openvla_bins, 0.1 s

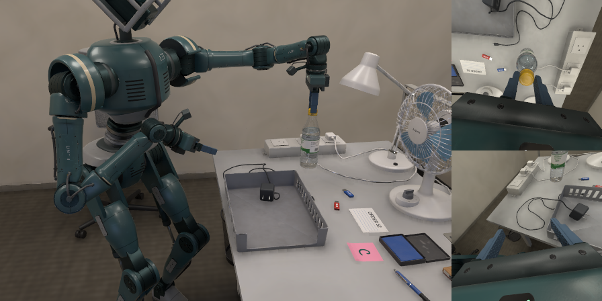R -74 -14 1307, 68 22 70, 63 31 -71, 95. L 299 -147 1330, 2 91 42, 5 -42 91, 30. Camera 1443, -1 -91 -41

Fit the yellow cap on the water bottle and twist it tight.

128 128 128 128 128 128 221 130 135 131 128 128 128 49
